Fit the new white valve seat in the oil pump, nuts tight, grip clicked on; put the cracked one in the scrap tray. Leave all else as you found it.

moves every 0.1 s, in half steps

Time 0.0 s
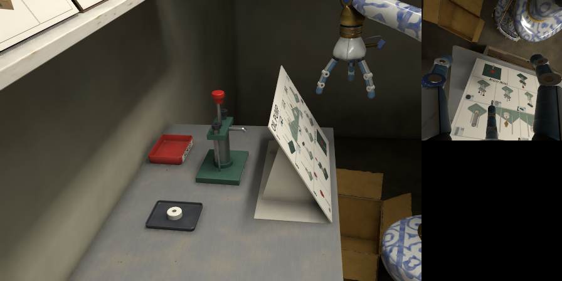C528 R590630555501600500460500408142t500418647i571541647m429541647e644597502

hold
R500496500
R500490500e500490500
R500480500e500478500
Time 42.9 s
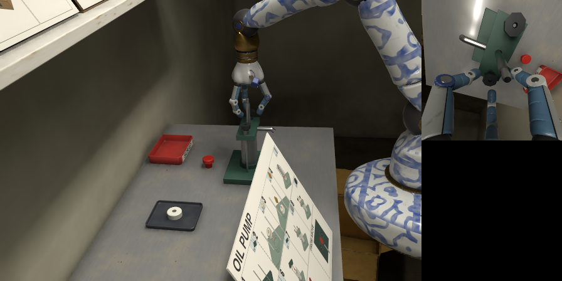C528 R518640550500600500407500537046t500469646i527515646m473516646e579550503

R478500520
R489498529
R485500534
R477500528t500506499
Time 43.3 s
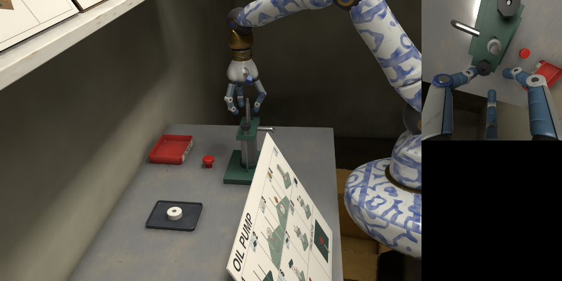C528 R515640556500600500407500537049t500464647i527515646m473516646e575553506

R467500515t500507499
R462500502t500508499m500500501
R465500487t500507499
R474500476t500503499
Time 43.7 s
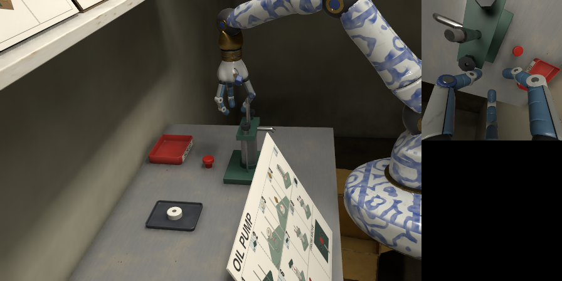C528 R507640556500600500407500537044t500472646i527515646m473516647e570557508

R487498471t500499500
R497500468t500497500
R511500469
R522500474
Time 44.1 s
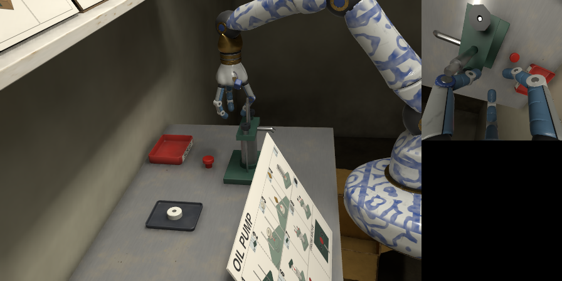C528 R508641549500600500407500537045t500470646i527515646m473516647e571555505

R531498485
R536500497
R535500513t500496501
R531500525
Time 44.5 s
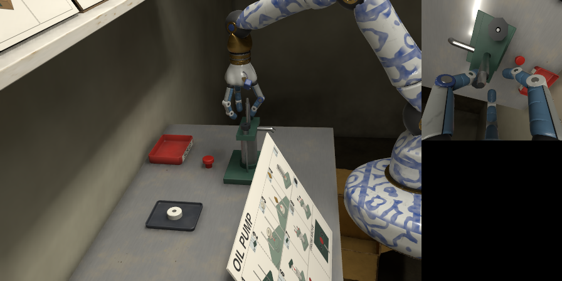C528 R514640548500600500407500537047t500468646i527515646m473516647e576551503

R518500537t500497501
R504500540
R487500535t500503500
R475500531t500505499
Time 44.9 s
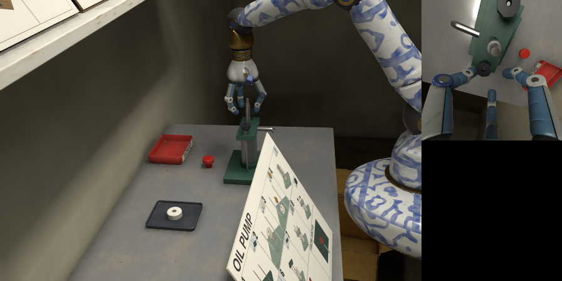C528 R515640556500600500407500537050t500463648i527515646m473516647e575553506

R467500517t500507499
R462500504t500508499
R465500487t500508499e475516494
R472500477t500505499
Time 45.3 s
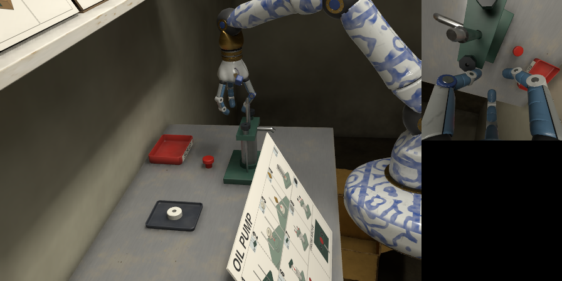C528 R508640555500600500407500537044t500471647i527515646m473516647e570557508

R485500471t500501499
R497500468t500498500
R511500469t500497500
R522498474
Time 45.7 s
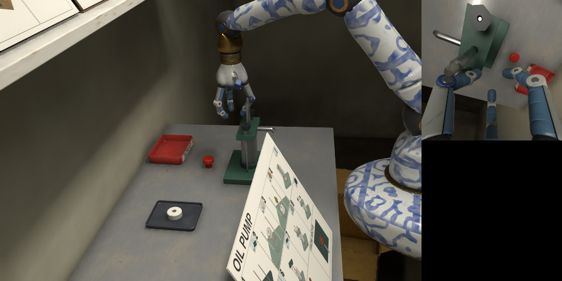C528 R508641549500600500407500537045t500471646i527515646m473516647e571555504

R531498485t500498500
R534500499
R533500513t500497501
R531500525
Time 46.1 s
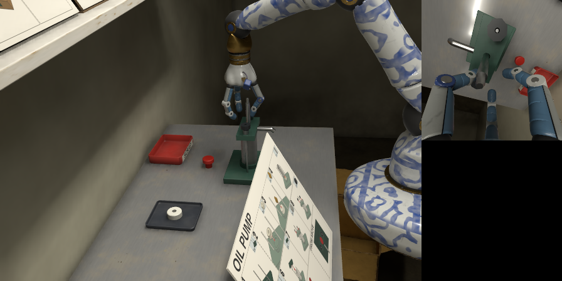C528 R514640548500600500407500537047t500468647i527515646m473516647e576551502

R520500538t500497501
R504500540t500501500
R487500535t500504499
R475500529
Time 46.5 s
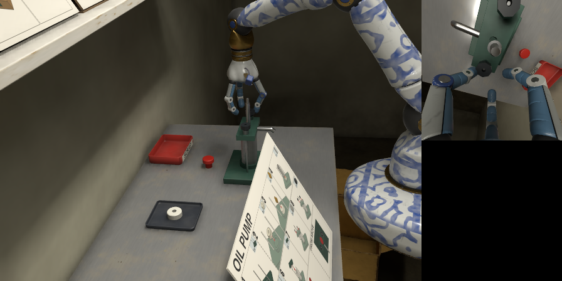C528 R515640556500600500407500537049t500464648i527515646m473516647e575553505

R466500517t500507499
R462500504t500508498
R465500487
R472500477t500504499
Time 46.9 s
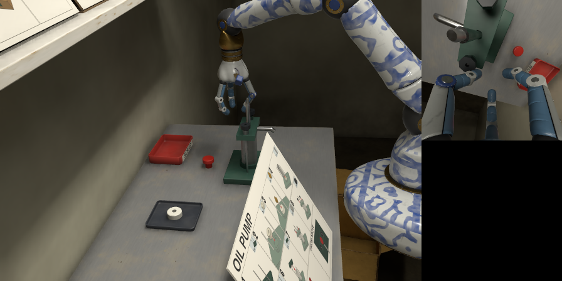C528 R508640555500600500407500537044t500471646i527515646m473516647e570557507

R483498471t500500501
R497500468t500498501
R511500469
R524498476t500498500
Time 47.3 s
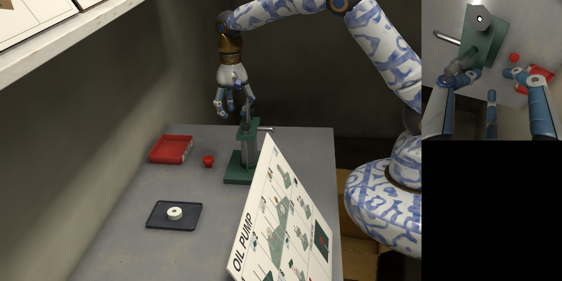C528 R508640549500600500407500537045t500470647i527515646m473516647e571555504

R531498487
R534500497t500498500
R533500511
R531500525t500496501
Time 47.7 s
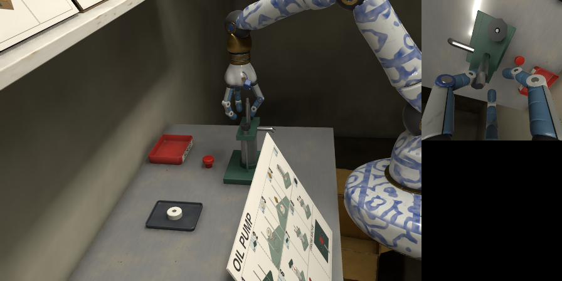C528 R514640548500600500407500537047t500468647i527515646m473516647e576551502

R520500538
R504500540
R487500535
R475500529t500505499
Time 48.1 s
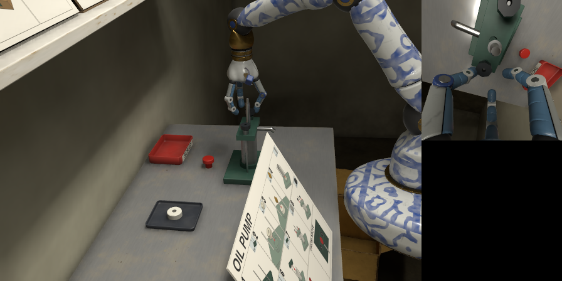C528 R515640556500600500407500537049t500464648i527515646m473516647e575553506

R466500517t500506498
R462500504t500507498
R465500487t500507498
R472500477
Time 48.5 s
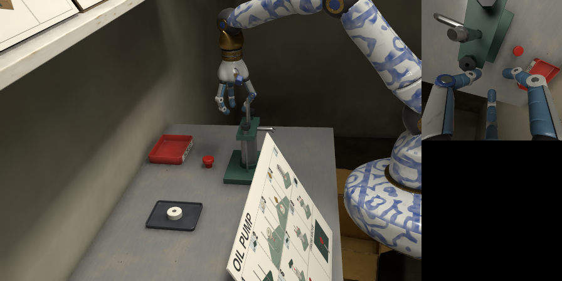C528 R508640556500600500407500537045t500471646i527515646m473516647e570557508

R483500469t500501500
R497500468t500498501
R511500469
R524498476t500498501
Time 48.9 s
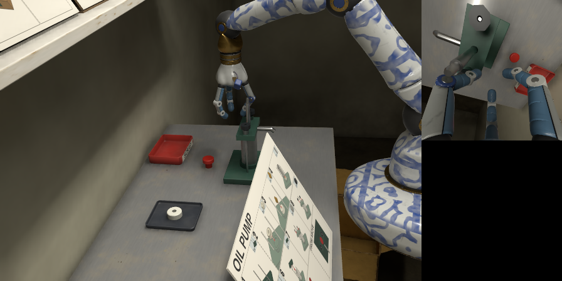C528 R508641549500600500407500537045t500471646i527515646m473516647e571555504

R531498487
R534500497t500498500
R533500511t500496501
R532500523
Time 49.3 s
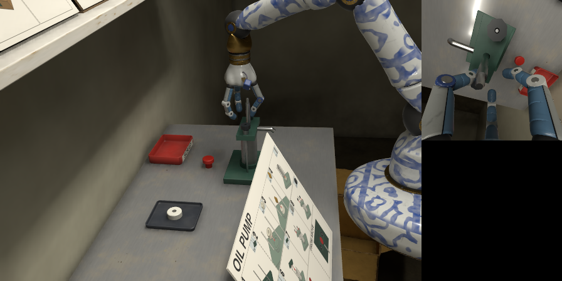C528 R514640548500600500407500537047t500468647i527515646m473516647e576551503

R534500521t500497501
R533500505
R520498496
Rt500502499
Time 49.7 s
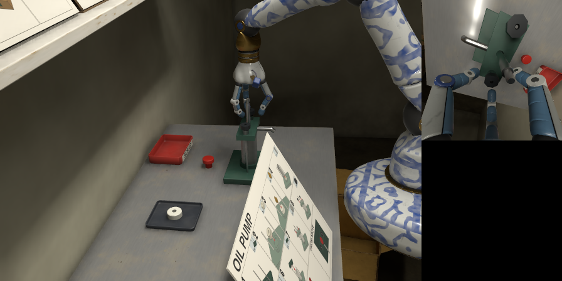C528 R519640549500600500407500537047t500467647i527515646m473516647e580549502

hold
R500500500
R498500500
R486498503
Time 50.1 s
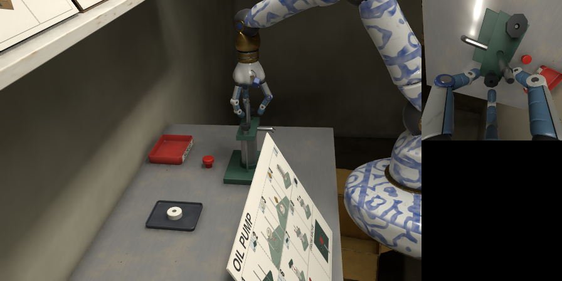C528 R519640550500600500407500537046t500469646i527515646m473516647e579549502

R475496510
R480498520
R489498529t500501500
R485500532
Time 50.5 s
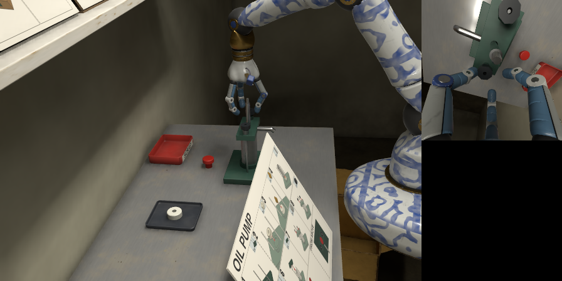C528 R516640554500600500407500537049t500464647i527515646m473516647e576552505

R477500528t500506499
R467500515t500508499
R462500502
R465500487t500507499
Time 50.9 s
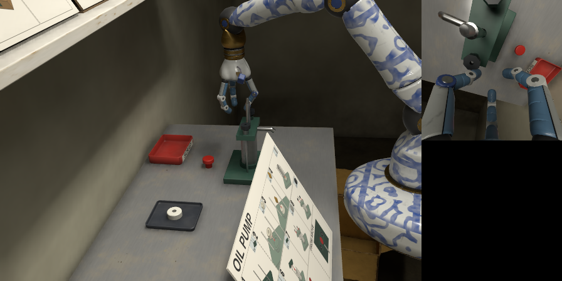C528 R509640557500600500407500537045t500471647i527515646m473516647e571556508

R474500476t500503499
R487498471t500498500
R499498468
R511500469
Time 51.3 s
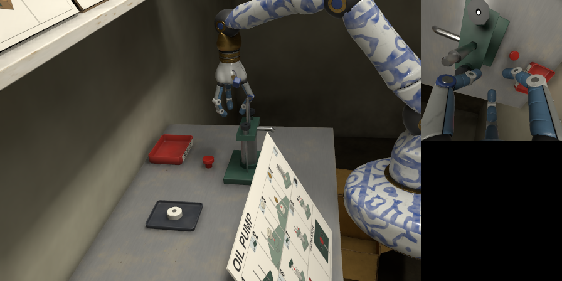C528 R507640551500600500407500537045t500470646i527515646m473516647e570556505

R522500474t500498500
R531500485
R534500497
R533500513
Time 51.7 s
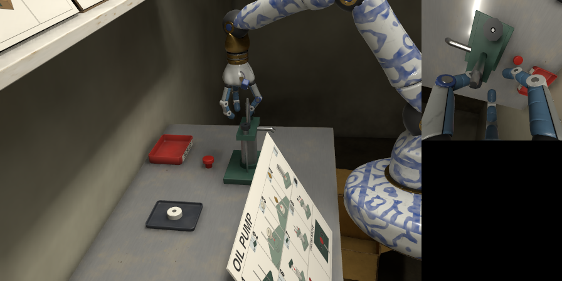C528 R513640547500600500407500537045t500471646i527515646m473516647e575552503

R529498525t500496501
R518498537
R504500542t500501500
R487502537t500504500
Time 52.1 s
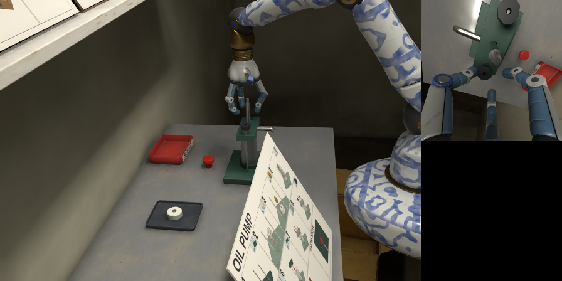C528 R516640554500600500407500537050t500463648i527515646m473516647e576552505

R477500528t500506499
R467500515t500507499e471520507
R462500504t500508498
R465500487t500507498
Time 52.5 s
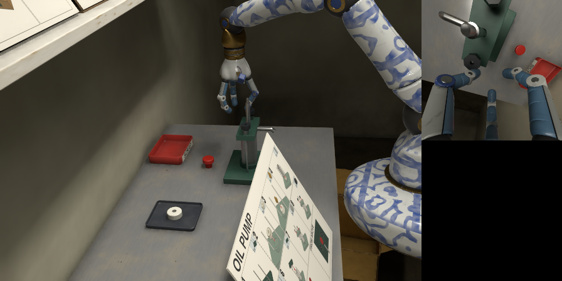C528 R509640557500600500407500537045t500470646i527515646m473516647e571556507

R472500477t500505499
R485500471t500500501
R497500468t500498501
R511500469t500497501
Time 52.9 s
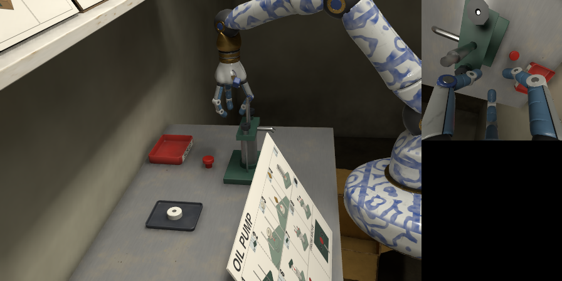C528 R507640551500600500407500537045t500471647i527515646m473516647e570556505

R522498474
R531500485t500498500
R534500499
R533500513
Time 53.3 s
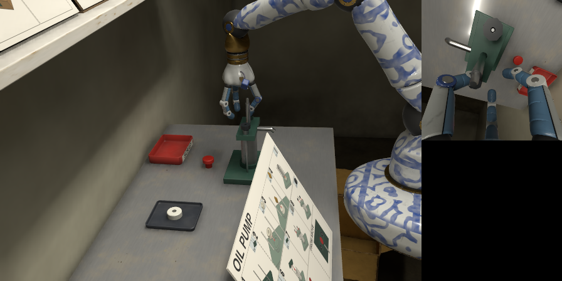C528 R512640547500600500407500537045t500471646i527515646m473516647e575552502

R529498525
R520498538t500498500
R504500542
R487500535t500504499
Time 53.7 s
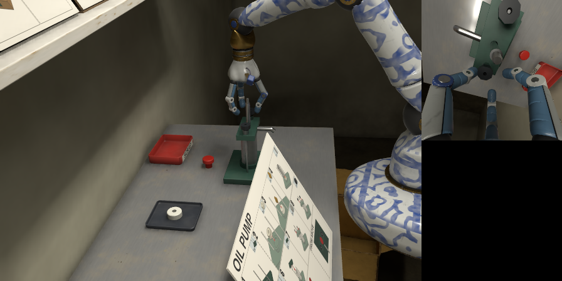C528 R516640554500600500407500537049t500464647i527515646m473516647e576552504

R475500529t500506499
R467500517t500507499
R462500504t500508498
R465500489t500505499
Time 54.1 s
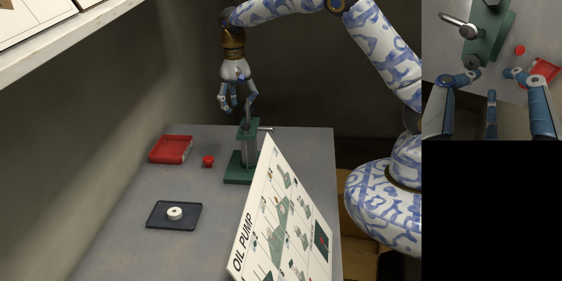C528 R509640557500600500407500537045t500471646i527515646m473516647e571556507

R474500478t500501500
R485500471t500498501
R497500466
R511500469
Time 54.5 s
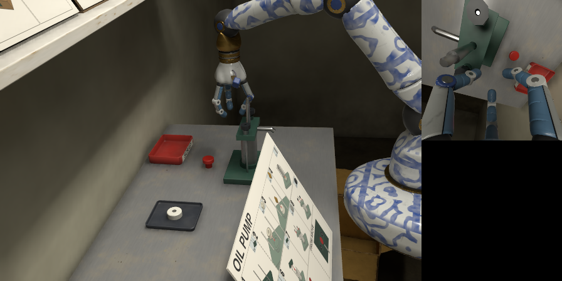C528 R507640551500600500407500537045t500470647i527515646m473516647e570556505

R524498476
R531498485
R534500497
R533500513t500499500
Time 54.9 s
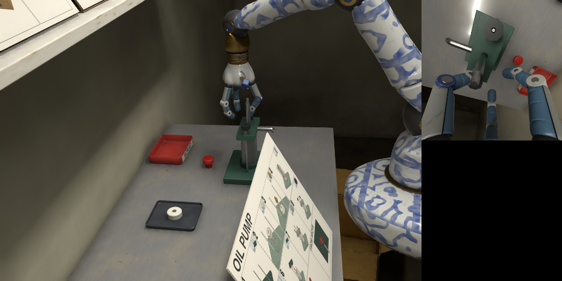C528 R513640548500600500407500537046t500469647i527515646m473516647e575552502

R529500525
R515500533
R499500536
R485500534t500505498
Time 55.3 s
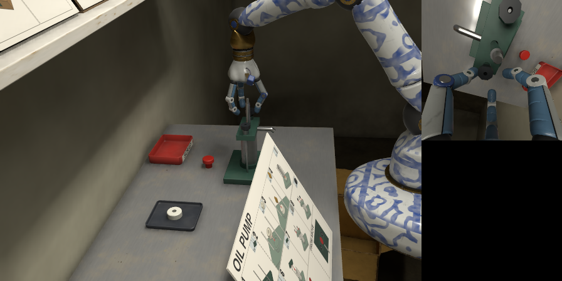C528 R516640554500600500407500537048t500465647i527515646m473516647e576552504

R474500527t500506498
R467500515
R462500502t500505499
R467500489t500501500
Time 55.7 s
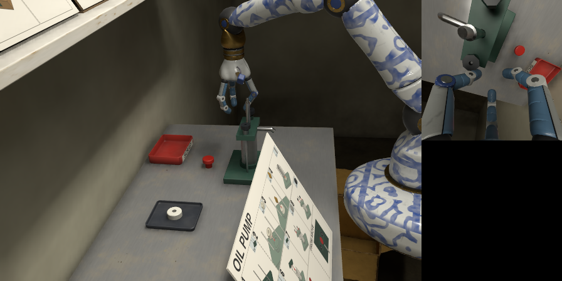C528 R509640556500600500407500537044t500471646i527515646m473516647e571556507

R474500480t500499501
R487500471t500498501
R499500466t500498501
R511498469
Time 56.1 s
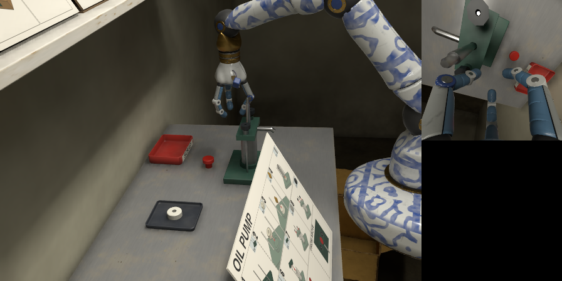C528 R507640550500600500407500537046t500470647i527515646m473516647e570556505

R522498476
R531500485
R534500497
R533498513t500499500
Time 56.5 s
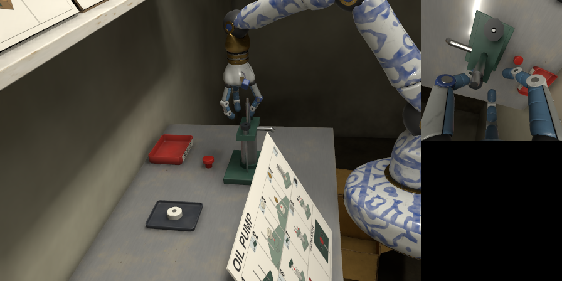C528 R513640548500600500407500537046t500468647i527515646m473516647e575552502

R530498523
R530500515
R528500499t500503499
R520500494
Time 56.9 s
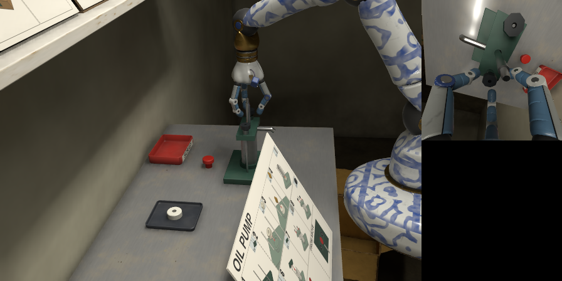C528 R519640549500600500407500537046t500469647i527515646m473516647e579549502

hold
R500500502
hold
hold
hold
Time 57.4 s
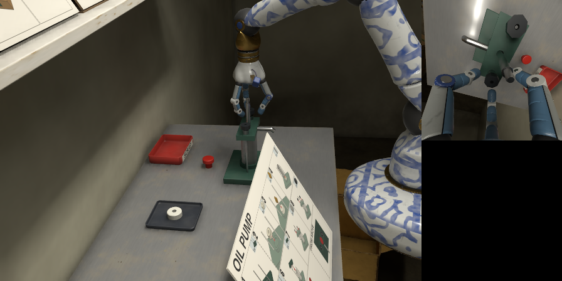C528 R519640549500600500407500537046t500469646i527515646m473516647e580549502

Rt500505500i496498500m505496499
R500500500t500511500i491495500m510494499
Rt500512500i490495500m511493499
Rt500511500i490494500m509495500
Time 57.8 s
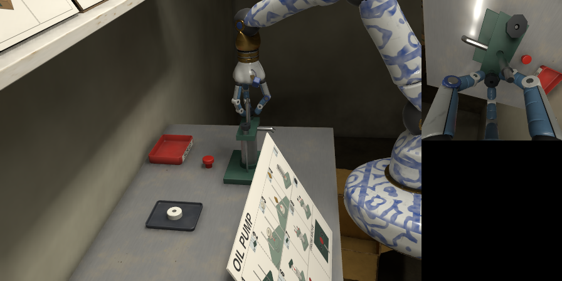C528 R519640549500600500407500537026t500479647i519511646m482510646e579549502

R500500500t500503499i496498499m504498499
Rt500506497i493496496m508496496
Rt500507496i491495495m510494495
Rm509495495
Rt500509497i490494496m510494495
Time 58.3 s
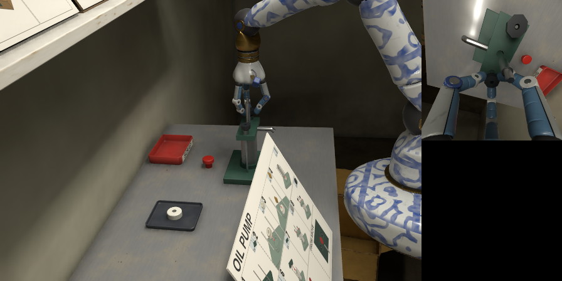C528 R519640549500600500407500537022t500481646i517510646m484509646e579549502

hold
Ri490494495m510494495
Rt500509496m511494495
hold
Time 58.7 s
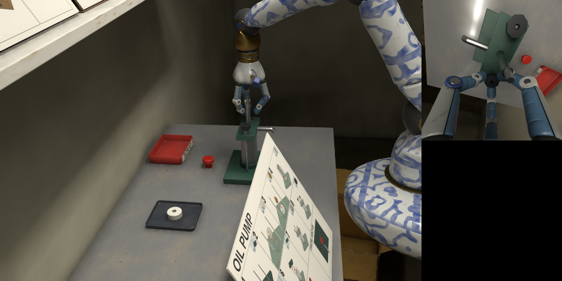C528 R519640549500600500407500537022t500481646i517510646m484509646e579549502

hold
R500494500
R500490500
hold
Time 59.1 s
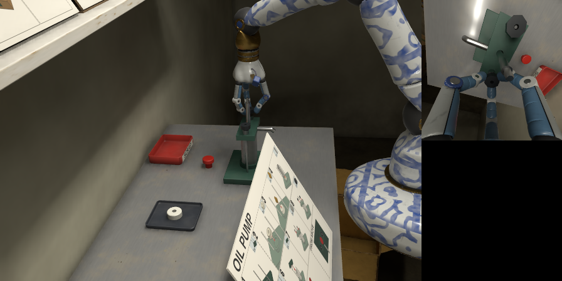C528 R519639549500600500407500537022t500481646i517510646m484509646e580549502

hold
hold
hold
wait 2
R500476500
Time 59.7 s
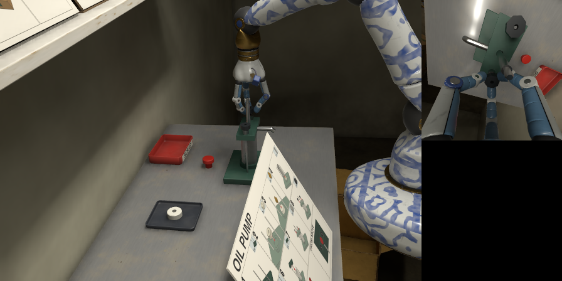C528 R519639549500600500407500537022t500481646i517510646m484509646e580549502

R502456504
R510464519500494500500
R520488538500490500500
R528518564500484500500
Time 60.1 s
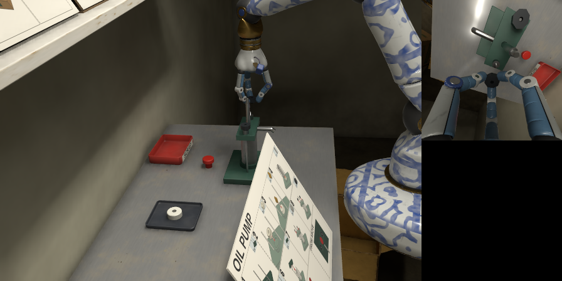C528 R522633555500600500405500532022t500481646i517510646m484509646e582548503

R538540579500478500500
R540556583500478500500t500509496i489493495m511493495
R537566575502480500500t500511495i487492493m512492493e480524540
R530580559502484500500i486492493m513492493
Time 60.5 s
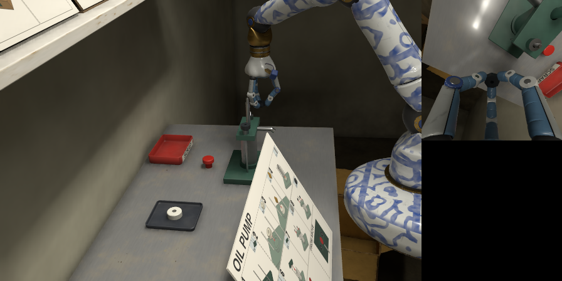C528 R530646571500600500401500517021t500481646i517510646m484509646e579552512

R520594544502488500500
R512604525
R505608510502498500500
R500604502
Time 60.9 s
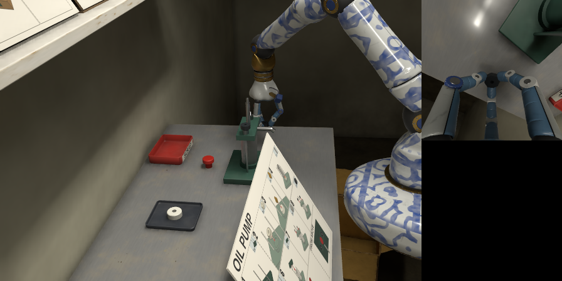C528 R533667576501600500401501513021t500481646i517510646m484509646e573560520

R500594500
R500570498500500502500
R500542498
R500520500
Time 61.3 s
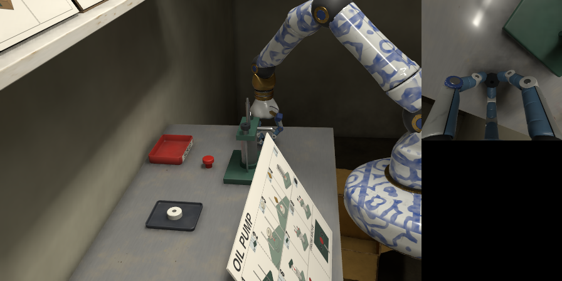C528 R533680576500600500401500513021t500481646i517510646m484509646e569566524

R500508500t500509496i490494495m510494495
R500504498t500503499i496498499m504498499
Rt500499500i501500500m499500500
Rt500498500i501501500m499501500
Rt500498500i502501500m499501500
